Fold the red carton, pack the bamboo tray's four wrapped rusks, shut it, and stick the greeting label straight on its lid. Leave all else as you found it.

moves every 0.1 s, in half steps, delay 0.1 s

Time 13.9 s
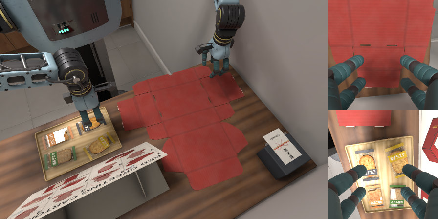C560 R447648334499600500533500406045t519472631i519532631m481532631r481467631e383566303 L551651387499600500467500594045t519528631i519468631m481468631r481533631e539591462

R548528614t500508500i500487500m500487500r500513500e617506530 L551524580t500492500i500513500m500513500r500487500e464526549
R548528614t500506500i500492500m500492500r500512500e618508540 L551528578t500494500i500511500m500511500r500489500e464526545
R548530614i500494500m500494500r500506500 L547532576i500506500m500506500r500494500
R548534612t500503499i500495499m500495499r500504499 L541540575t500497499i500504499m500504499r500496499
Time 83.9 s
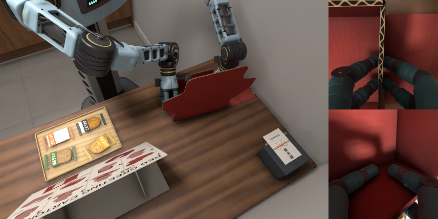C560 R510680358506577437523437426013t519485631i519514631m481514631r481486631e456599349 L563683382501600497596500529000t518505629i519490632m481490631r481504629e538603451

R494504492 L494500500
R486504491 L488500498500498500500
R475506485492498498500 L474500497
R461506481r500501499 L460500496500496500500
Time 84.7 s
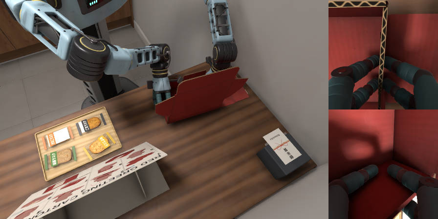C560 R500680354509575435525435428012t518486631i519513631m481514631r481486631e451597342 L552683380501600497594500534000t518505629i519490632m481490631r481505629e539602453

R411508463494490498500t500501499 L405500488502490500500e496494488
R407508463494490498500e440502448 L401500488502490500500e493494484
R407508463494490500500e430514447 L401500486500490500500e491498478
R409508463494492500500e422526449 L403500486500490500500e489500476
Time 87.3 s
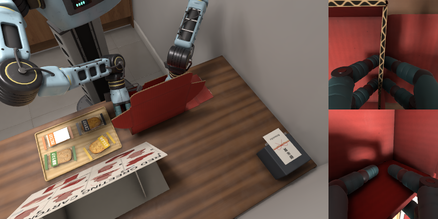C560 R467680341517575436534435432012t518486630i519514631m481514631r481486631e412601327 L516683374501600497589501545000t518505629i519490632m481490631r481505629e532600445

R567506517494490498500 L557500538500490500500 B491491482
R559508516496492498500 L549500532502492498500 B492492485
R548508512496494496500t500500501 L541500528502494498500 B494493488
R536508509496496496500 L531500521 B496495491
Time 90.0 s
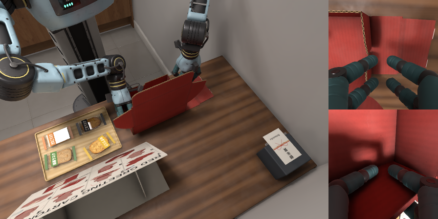C560 R468680341518577438536437432013t518486631i519514631m481514631r481486631e407602331 L527659380500600499587500549011t518513630i519485631m481486631r481512630e532589453

L586526547502416500500
L569538537502404500500r500501500e503510528
L559542532500398500500e503510518
L557544530500394500500
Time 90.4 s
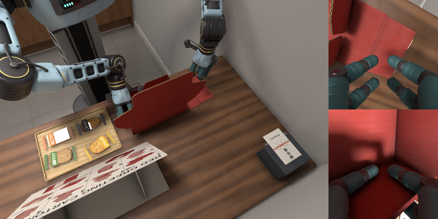C560 R468680341518576438536436432013t518486631i519514631m481514631r481486632e408602331 L542664388499600500550500587012t518514631i519486631m481486631r481514631e534590461

L555544530500394498500
L555542530500396498500
Rr500500499 L553542528500398498500
L549540526500404500500
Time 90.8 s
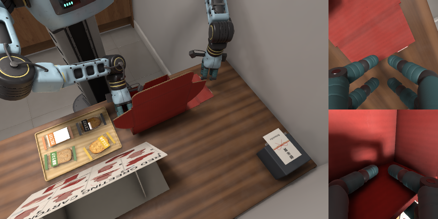C560 R468680341518577438536436432013t518486631i519514631m481514631r481486632e407602331 L551671393500600500492500600012t518514631i519486631m481486631r481514631e534593464

L541532522500420500500e500510500
L531524517500440500500
L518514509500464498500
Rr500499500
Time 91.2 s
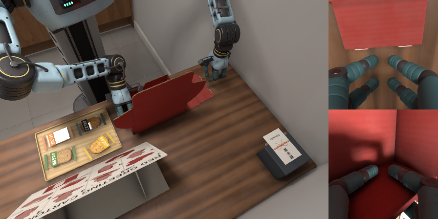C560 R468680341519576438536436432013t518486631i519514631m481514631r481486631e407602331 L557675396500600500455500589012t518514631i519486631m481486631r481514631e534595464

hold
L500500498500498500500
hold
hold
hold
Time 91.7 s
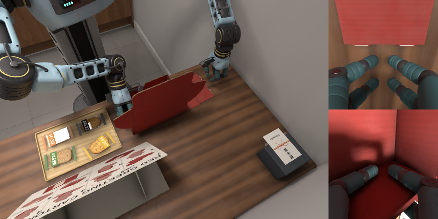C560 R468680341518577438536436432013t518486631i519514631m481514631r481485631e407602331 L558676396500600500453500588012t518514631i519486631m481486631r481514631e534595464

L498510500
Rr500501500 L498522500
L498532500
L498536500
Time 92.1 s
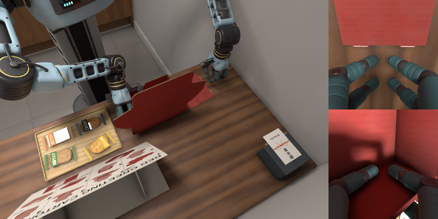C560 R468680341518577438536436432013t518486631i519514631m481514631r481486631e407602331 L558678396500600500453500588012t518514631i519486631m481486631r481514631e534596464

L498534500
L500528500
L498522500
L498516498
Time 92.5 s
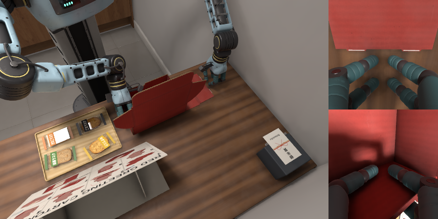C560 R468680341518577438536436432013t518486631i519514631m481514631r481486631e407602331 L557684396500600500453500588012t518514631i519486631m481486631r481514631e533599462

Rr500500501 L494510496
L488504492
L484500493
L484500491
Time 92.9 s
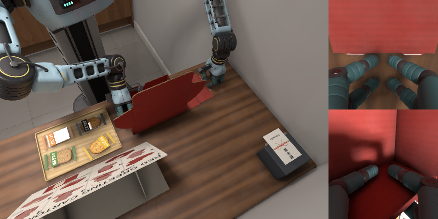C560 R468680341519576438536436432013t518486631i519514631m481514631r481486632e407602331 L556685396500600500453500588011t518514631i519486631m481486631r481514631e533599462

L490494494t500501500
L490488494
L490478494
Rr500500499 L490472492
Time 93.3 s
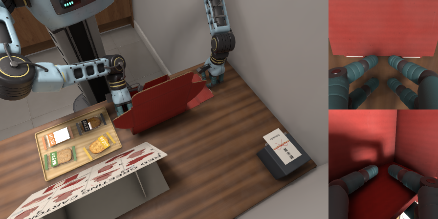C560 R468680341519577438537436432013t518486631i519514631m481514631r481486632e407602331 L556684395500600500452500588013t518514631i519485632m481486631r481514631e533599462

L488468492i500501499
L484468491
L480466489i500502499
Rr500499500 L478466489
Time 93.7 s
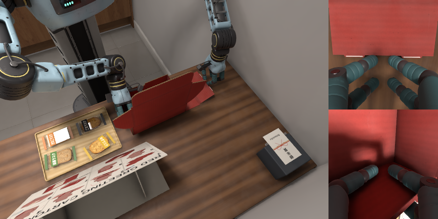C560 R468680341519576438537436432013t518486631i519514631m481514631r481486631e407602331 L555679395501600500452500588013t518514631i519485631m481486631r481514631e534597463

L473466485t501500500
L469468483e502482494
L465470481
L461472479i500502500
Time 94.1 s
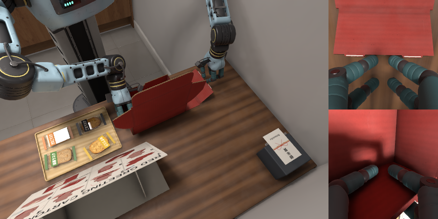C560 R468680341519576438537436432013t518486631i519514631m481514631r481485631e407602331 L552672393501600499452501588013t518515631i519486630m481486631r481514631e534594464

L457478480
L463482481
L492486498496500510500
Rr500501500 L527490515493500520500i500502501
